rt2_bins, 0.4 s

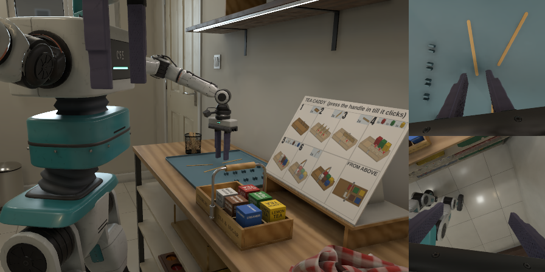R 288 -359 417, 0 0 -100, 0 -100 0, 128. L 380 537 53, 0 0 -100, -77 64 0, 36. Base. Camera 454 -798 432, -11 97 -21, 99 11 1

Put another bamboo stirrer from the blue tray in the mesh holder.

0 128 128 128 128 128 128 0 131 131 101 128 128 128 216 128 128 128
